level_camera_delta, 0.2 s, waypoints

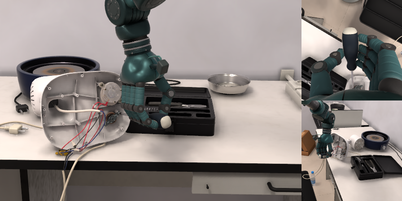R 13 379 980, 24 96 -11, -85 15 -51, 24, tips 0 -23 145, 35 19 146, 12 19 146, -12 18 146, -35 16 146. Camera 510, 1 33 94, 100 -2 0

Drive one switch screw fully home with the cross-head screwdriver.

R498502499510495484485t500527489i500488496m500486495r500489496l500490496
